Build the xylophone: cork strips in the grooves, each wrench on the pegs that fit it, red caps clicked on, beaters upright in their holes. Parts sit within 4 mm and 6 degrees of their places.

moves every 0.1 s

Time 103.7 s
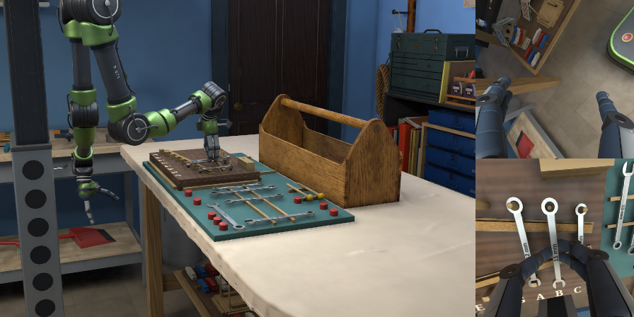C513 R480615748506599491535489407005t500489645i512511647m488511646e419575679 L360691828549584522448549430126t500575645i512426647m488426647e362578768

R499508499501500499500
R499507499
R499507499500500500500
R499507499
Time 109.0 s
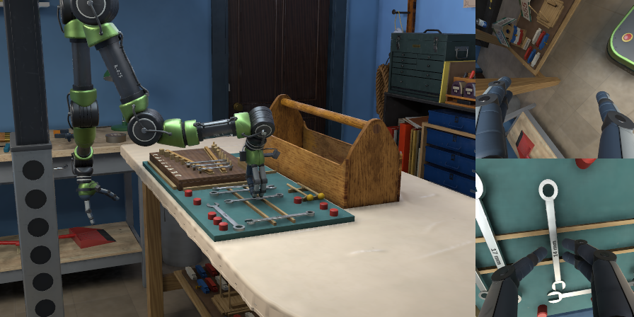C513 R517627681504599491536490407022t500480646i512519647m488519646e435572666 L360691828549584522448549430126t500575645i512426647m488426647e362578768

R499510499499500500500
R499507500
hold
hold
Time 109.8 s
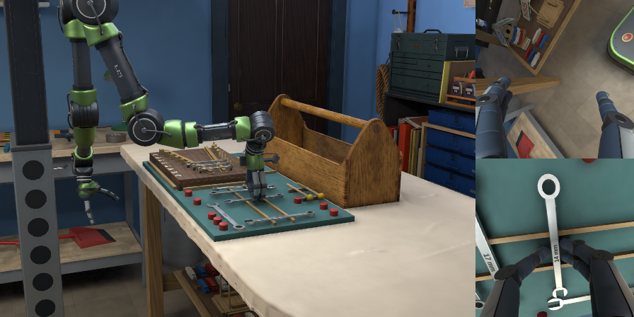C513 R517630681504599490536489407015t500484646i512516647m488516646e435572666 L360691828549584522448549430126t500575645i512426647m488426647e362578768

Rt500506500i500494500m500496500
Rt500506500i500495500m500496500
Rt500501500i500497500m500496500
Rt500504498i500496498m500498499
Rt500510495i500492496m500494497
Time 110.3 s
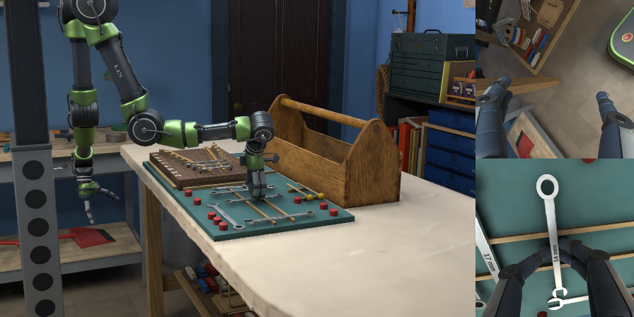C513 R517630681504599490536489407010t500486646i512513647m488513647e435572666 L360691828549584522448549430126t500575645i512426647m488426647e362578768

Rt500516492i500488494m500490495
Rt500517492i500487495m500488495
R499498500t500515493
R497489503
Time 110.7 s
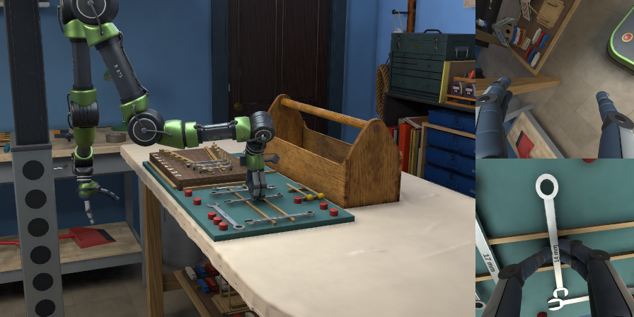C513 R517630681504599490536489407007t500489645i512512647m488513646e435572666 L360691828549584522448549430126t500575645i512426647m488426647e362578768

R495478508i500487495
R488469522
R481465536
R474467550
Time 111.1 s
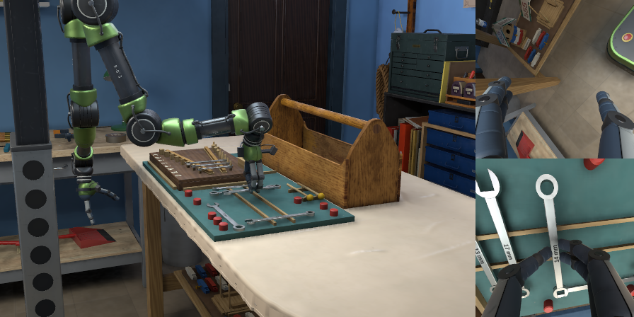C513 R515624684504599490536489407007t500488645i512512647m488513646e433572667 L360691828549584522448549430126t500575645i512426647m488426647e362578768

R470471558
R467477562
R467481564
R466485564
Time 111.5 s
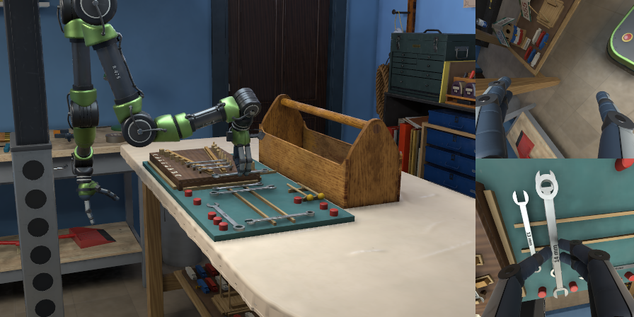C513 R505615705504599489536488407007t500488645i512512647m488513646e428574671 L360691828549584522448549430126t500575645i512426647m488426647e362578768

R466487565
R466489565
R466490565
R466492565
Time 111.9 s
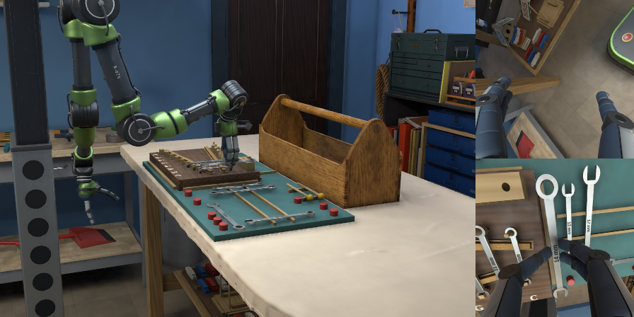C513 R495611725504599489536488407007t500488645i512512647m488513646e425574676 L360691828549584522448549430126t500575645i512426647m488426647e362578768

R466493565
R466494566
R466496566
R466497566
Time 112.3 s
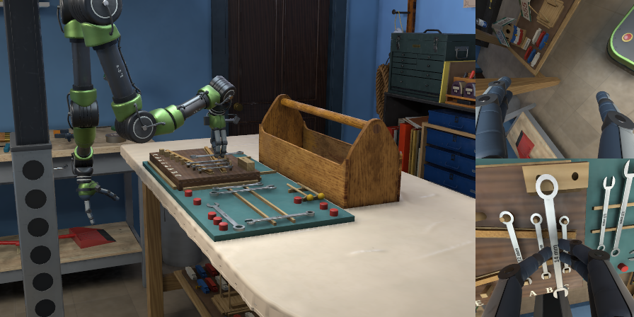C513 R484610746504599489536488407007t500488645i512512647m488513646e424573682 L360691828549584522448549430126t500575645i512426647m488426647e362578768

R466498565
R466500564
R467501562
R471503554
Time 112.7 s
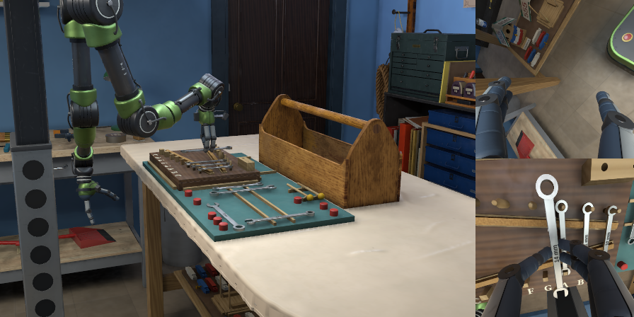C513 R475610765504599489536488407007t500488645i512512647m488513646e425571692 L360691828549584522448549430126t500575645i512426647m488426647e362578768

R476504544
R483505531
R488506520
R493505512
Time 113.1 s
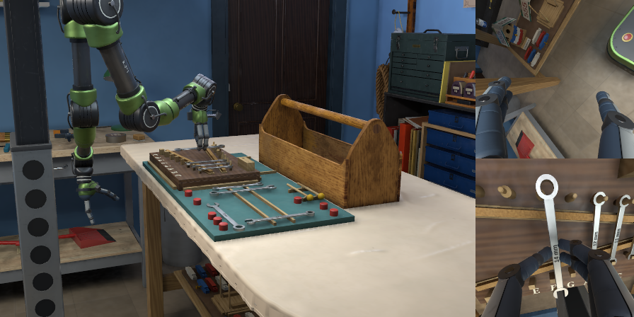C513 R468611780504599489536488407007t500488645i512512647m488513646e425568698 L360691828549584522448549430126t500575645i512426647m488426647e362578768

R496504505
R498503502501500500500
hold
hold
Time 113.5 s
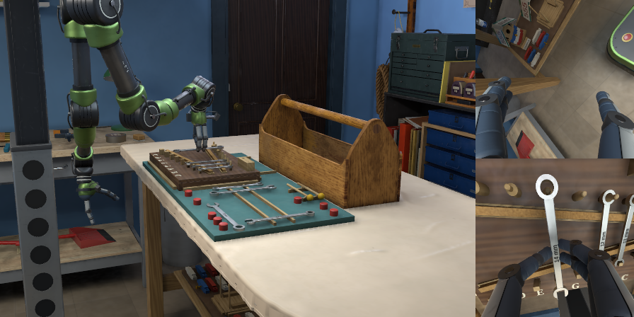C513 R467613782504599490536489407007t500488645i512512647m488513646e425568699 L360691828549584522448549430126t500575645i512426647m488426647e362578768

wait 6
R499498498
hold
hold
R500499498
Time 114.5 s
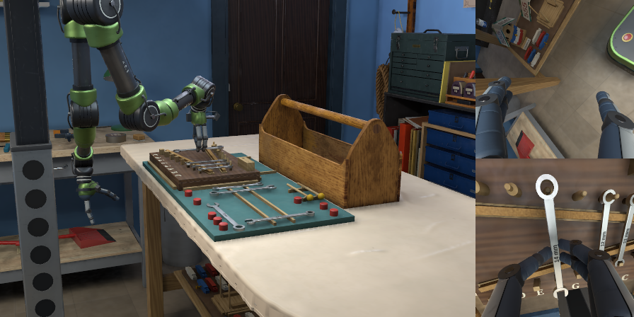C513 R467613781504599490536489407007t500488645i512512647m488513646e425568699 L360691828549584522448549430126t500575645i512426647m488426647e362578768

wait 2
R499500498
R499502499501501499500
R498505499501501498500
R498506499501501498500t500514494i500486494m500488495
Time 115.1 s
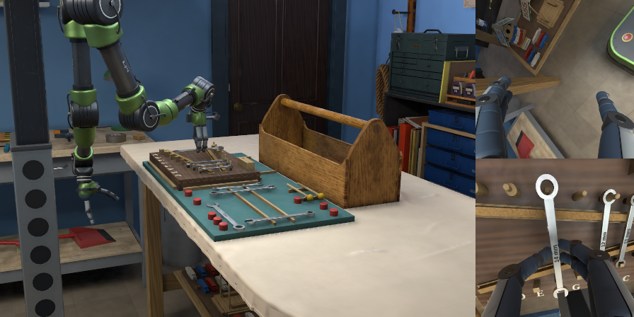C513 R467614781504599490535489407007t500488645i512512647m488513646e424568698 L360691828549584522448549430126t500575645i512426647m488426647e362578768

R498507499501501498500
R499507499
R500507499
R500507499
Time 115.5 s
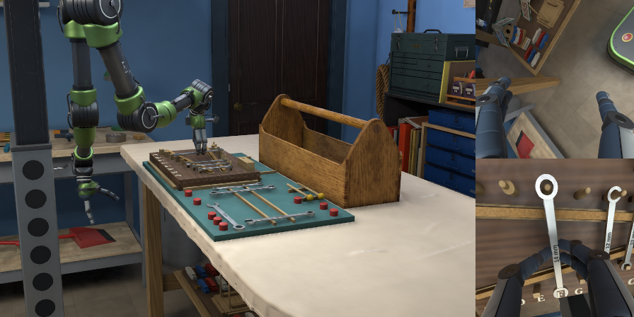C513 R467616782506599491534489407007t500488645i512512647m488513646e424569697 L360691828549584522448549430126t500575645i512426647m488426647e362578768

R500507499
R500506498500500501500
R499506498t500513495i500487495
R500504498500500501500t500506498i500494498m500494498
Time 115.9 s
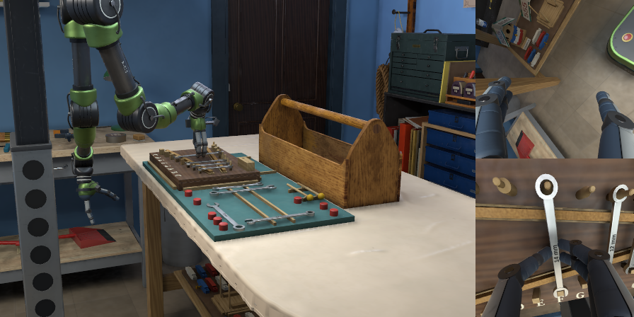C513 R467619781505599491535490407007t500488645i512512647m488513646e424569697 L360691828549584522448549430126t500575645i512426647m488426647e362578768

R499502499500500501500t500500499i500501500m500501500
Rt500499500i500502500m500502500
Rt500498500i500503500m500503500
Rt500497500i500503500m500504500
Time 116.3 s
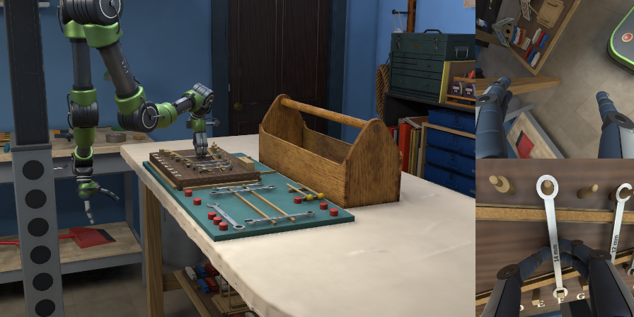C513 R467619782505599491535490407012t500486645i512515647m488515646e424569697 L360691828549584522448549430126t500575645i512426647m488426647e362578768

Rt500496500i500503500
Rt500496500i500503500m500502500
hold
Rt500498500
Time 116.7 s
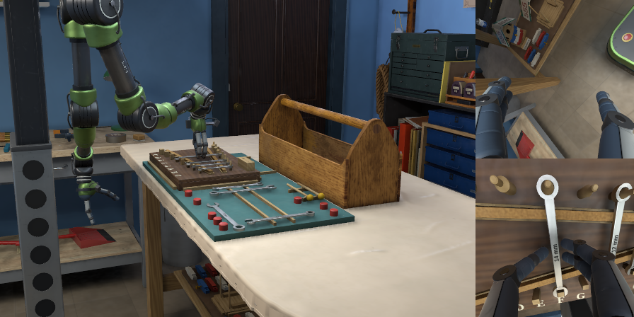C513 R467619782504599491535490407020t500481645i512518647m488518646e424569697 L360691828549584522448549430126t500575645i512426647m488426647e362578768

hold
hold
R500491498500499500500t500499500i500501500m500501501
R501482496500497500500
R505477490500488499500m500501500
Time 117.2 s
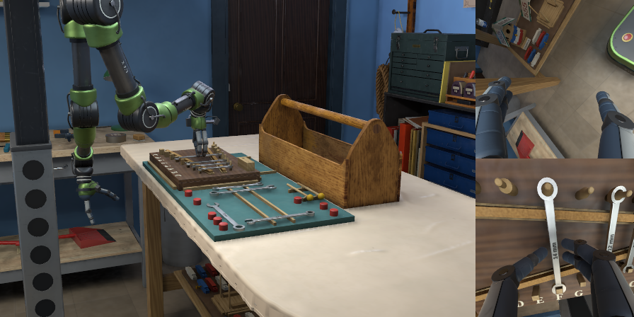C513 R467616781505599491536490407022t500480645i512519647m488519647e424569698 L360691828549584522448549430126t500575645i512426647m488426647e362578768

R509478482499477498500
R514482474498465496500
R519486470496456494500
R522490469494452490500
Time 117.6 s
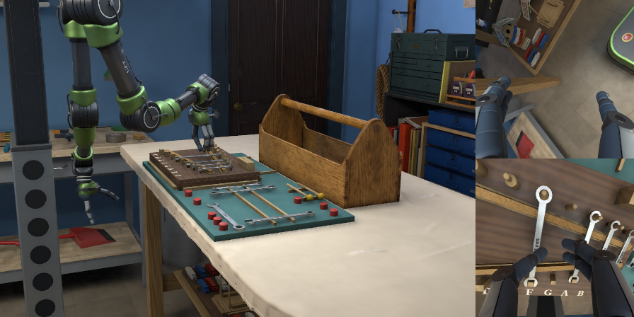C513 R471611775511599492562486422022t500480645i512519647m488519646e426569697 L360691828549584522448549430126t500575645i512426647m488426647e362578768

R524493470493450486500
R524496472494451481500
R525498472495452477500
R524499471497453475500
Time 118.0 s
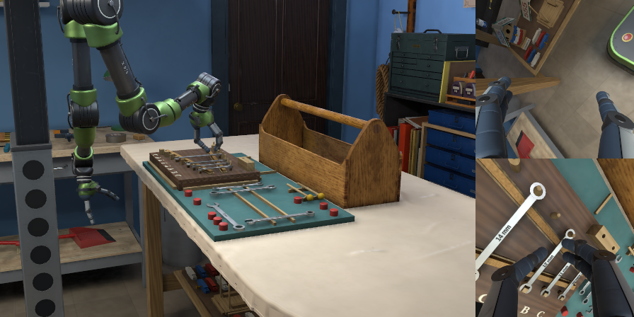C513 R479610766533594497588468465022t500480645i512519647m488519646e426570694 L360691828549584522448549430126t500575645i512426647m488426647e362578768

R524500467499453474500
R522501462500451477500
R521502457499450479500
R519502452497449483500
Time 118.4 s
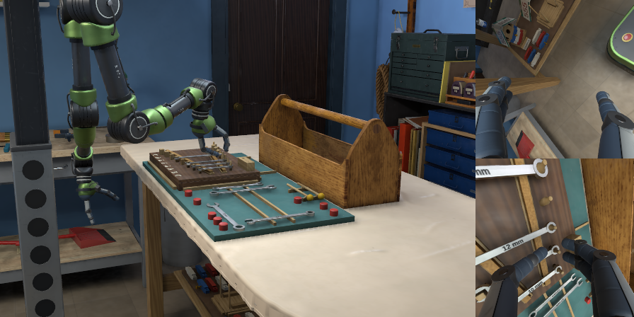C513 R488610754553582523580443517022t500480645i512519647m488519646e419574683 L360691828549584522448549430126t500575645i512426647m488426647e362578768

R519503450495448486500
R518504449493447490500
R519505449491447492500
R520506451488448495500
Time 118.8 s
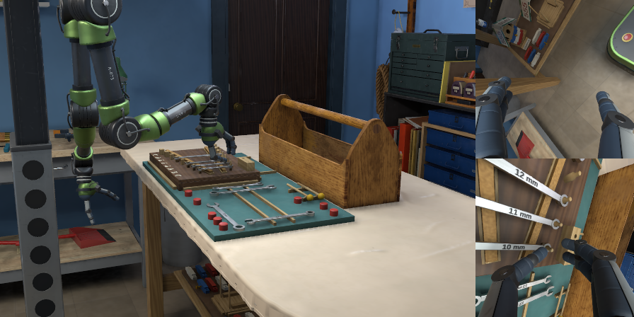C513 R495611739542579545551438560022t500480645i512519647m488519646e414576673 L360691828549584522448549430126t500575645i512426647m488426647e362578768

R520506453485448497500
R518507455481449500500
R515508456478451503500
R511509459474453505500
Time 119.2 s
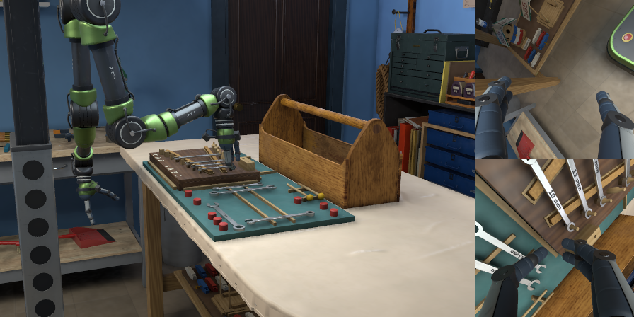C513 R500614725516588545509453588022t500480645i512519647m488519646e418576673 L360691828549584522448549430126t500575645i512426647m488426647e362578768

R509509462472457505500
R507509469473463504500
R505509476476470503500
R503509484481479502500
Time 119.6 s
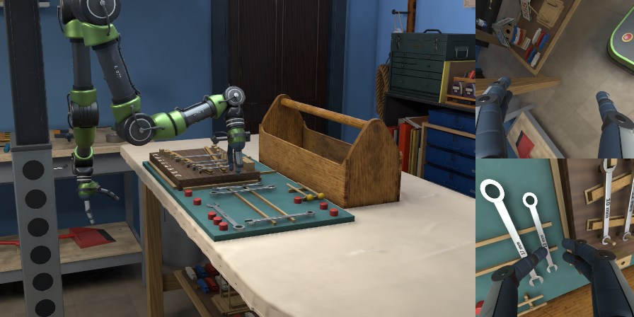C513 R502617715498598522474479594022t500480645i512519647m488519646e424574677 L360691828549584522448549430126t500575645i512426647m488426647e362578768

R503507490486486501500
R501506495490492500500
R501505497
hold
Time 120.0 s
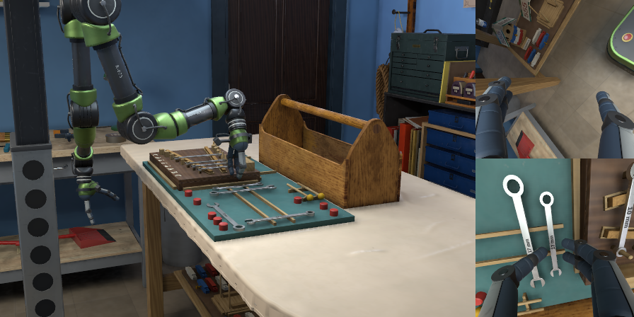C513 R503619713496599511465488593022t500480645i512519647m488519646e426573678 L360691828549584522448549430126t500575645i512426647m488426647e362578768

hold
R499500499499500500500
hold
hold
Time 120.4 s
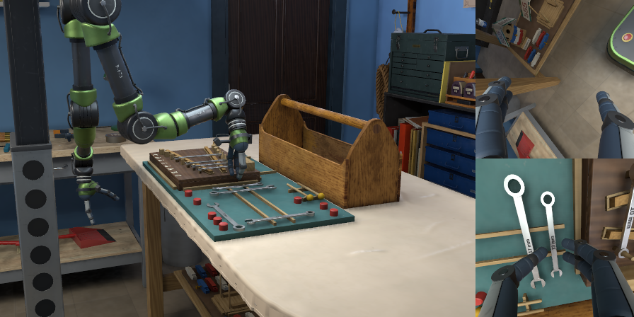C513 R503620713496599510464490593022t500480645i512519647m488519646e426573679 L360691828549584522448549430126t500575645i512426647m488426647e362578768

hold
hold
R500508499
R501516499
R501523499500499500500
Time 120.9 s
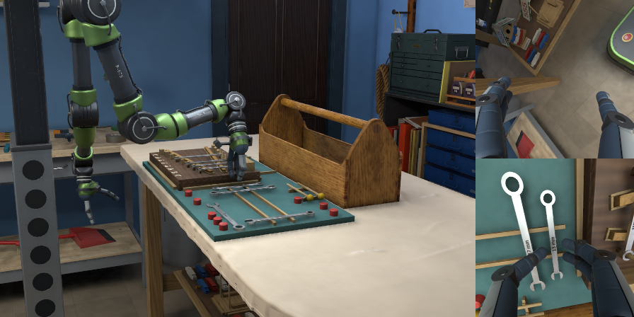C513 R503622713496599509465490593022t500480645i512519647m488519646e426573679 L360691828549584522448549430126t500575645i512426647m488426647e362578768

R500523499
R500520499
R499515499
R499511499
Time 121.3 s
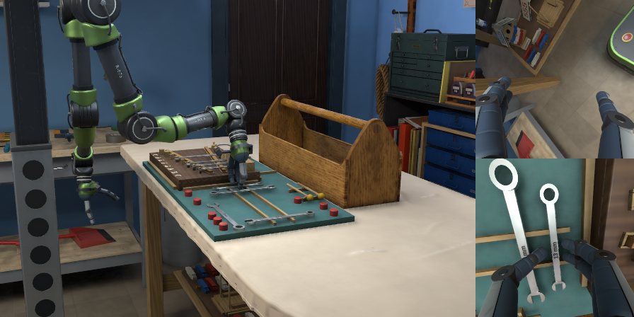C513 R503629713496599509464490593022t500480645i512519647m488519646e426573679 L360691828549584522448549430126t500575645i512426647m488426647e362578768

R499507499t500504500i500495500m500496500
Rt500505500i500494500
Rt500505500i500494500m500496500
Rt500505500i500494499m500496500
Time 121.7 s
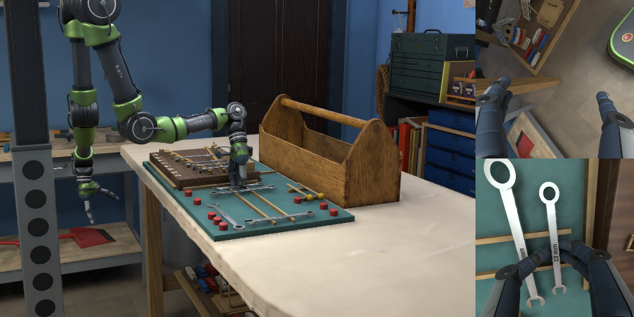C513 R503630713496599509464490593012t500485645i512514647m488515646e426573679 L360691828549584522448549430126t500575645i512426647m488426647e362578768

Rt500505500i500494499m500496500
Rt500502500i500497500m500496500
Rt500499500i500499500m500495500
Rt500506497i500495498m500496498
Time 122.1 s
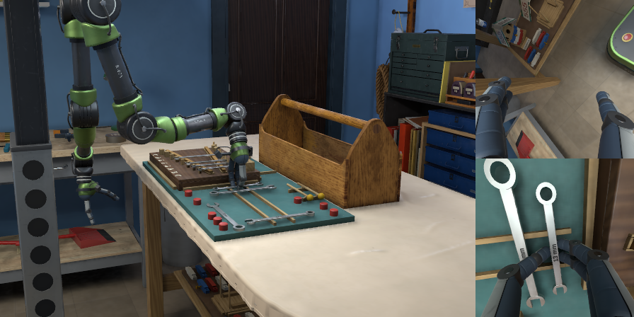C513 R503630713496599509464490593010t500485646i512512647m488512647e426573679 L360691828549584522448549430126t500575645i512426647m488426647e362578768

Rt500513495i500491496m500493497
Rt500518492i500487494m500490495
R499498500501500499500
R499490500505502500500m500489495
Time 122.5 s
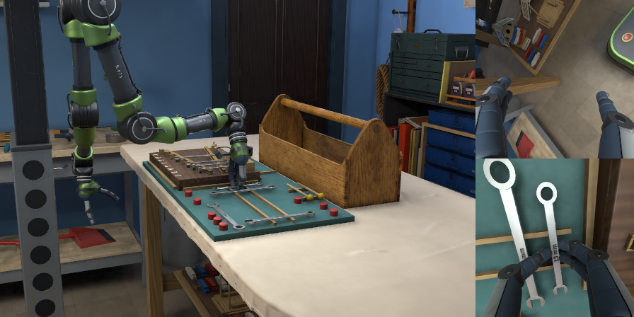C513 R503630713496599510464489593006t500488645i512511647m488512646e426574678 L360691828549584522448549430126t500575645i512426647m488426647e362578768

R498480501509505500500t500515493
R496470506516513500500
R494464512521523500500
R492466520525532499500
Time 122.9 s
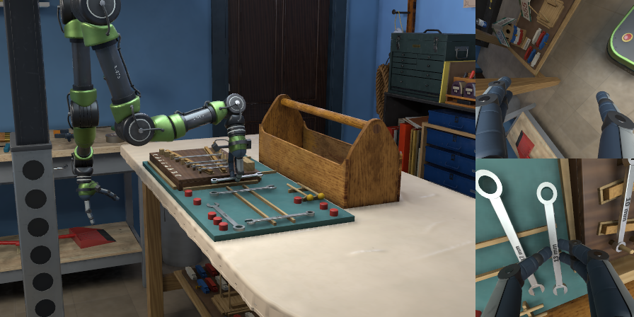C513 R503623715498597523474477594006t500488645i512511647m488512646e424574676 L360691828549584522448549430126t500575645i512426647m488426647e362578768

R492470525526539498500
R490477530525543497500
R488481532524545496500
R485485534521547496500
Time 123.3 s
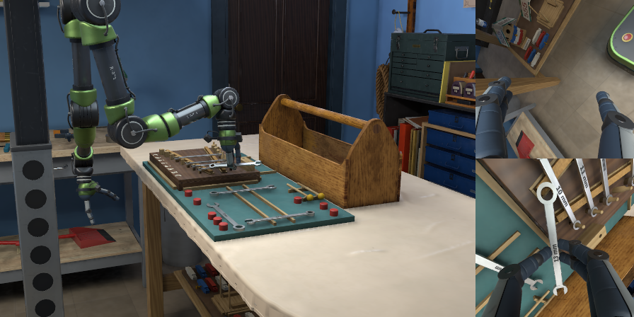C513 R500614726521586547518449584006t500488645i512511647m488512646e419576673 L360691828549584522448549430126t500575645i512426647m488426647e362578768

R482487535518549497500
R481489536514550500500
R480491537512551503500
R481493538510551505500
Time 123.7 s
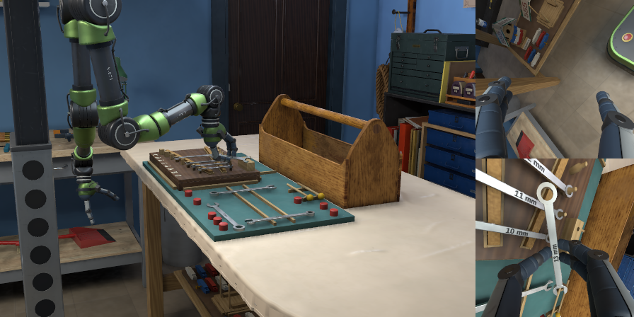C513 R495611738546578542557438554006t500488645i512511647m488512646e413577672 L360691828549584522448549430126t500575645i512426647m488426647e362578768

R481495539508551507500
R481495539506551510500
R480496538505551513500
R480497535503550516500
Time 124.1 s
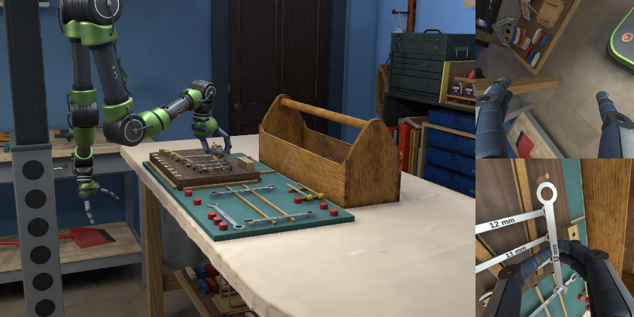C513 R490610750555582518581443511006t500488645i512511647m488512646e416575679 L360691828549584522448549430126t500575645i512426647m488426647e362578768

R479498531502549519500
R478498527502547521500
R477499524503547523500
R477500521504546523500
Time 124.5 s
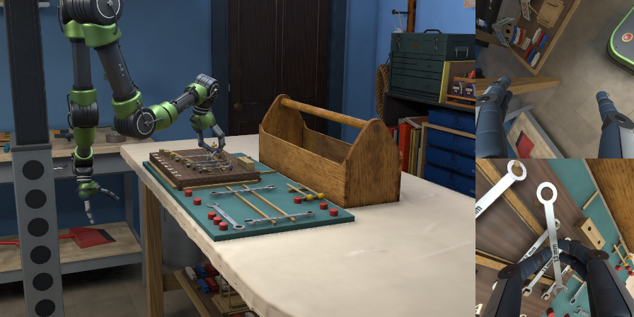C513 R483610759538592495586462465006t500488645i512511647m488512646e423572689 L360691828549584522448549430126t500575645i512426647m488426647e362578768

R477501519506547522500
R477502519507547520500
R478503519508547516500
R481503518507541512500
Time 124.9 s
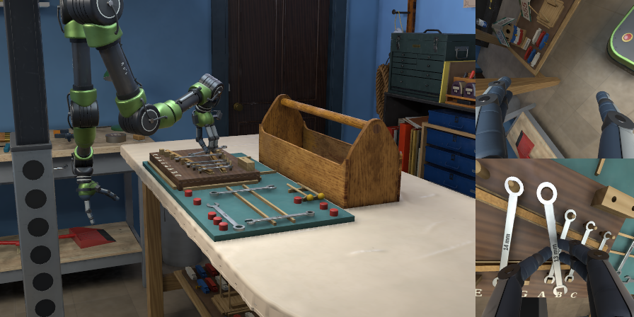C513 R475611765514598488563482424006t500488645i512511647m488512646e426570692 L360691828549584522448549430126t500575645i512426647m488426647e362578768

R485503516505534508500
R489503512504525505500
R493503508503517503500
R495503504502511501500
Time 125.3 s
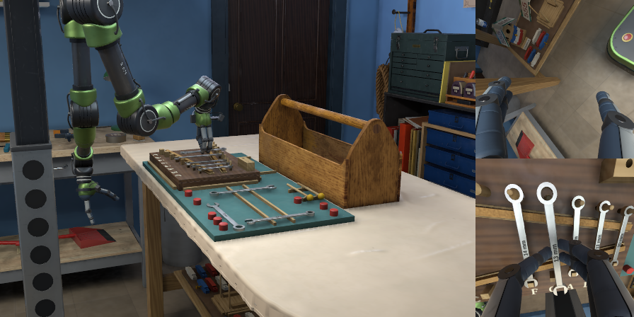C513 R472612769505599490540489409006t500488645i512511647m488512646e424571692 L360691828549584522448549430126t500575645i512426647m488426647e362578768

R497503502502506501500
R498502500501503500500
hold
hold
hold
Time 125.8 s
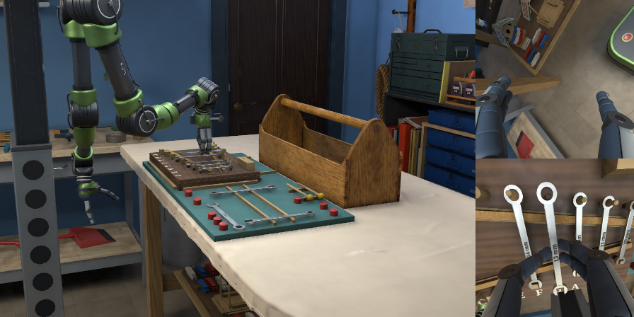C513 R471613770504599490537490408006t500488645i512511647m488512646e424571692 L360691828549584522448549430126t500575645i512426647m488426647e362578768

R500499499500500500500
Rt500514494i500486494m500488495
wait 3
R499501499501501499500
R498503499501502498500
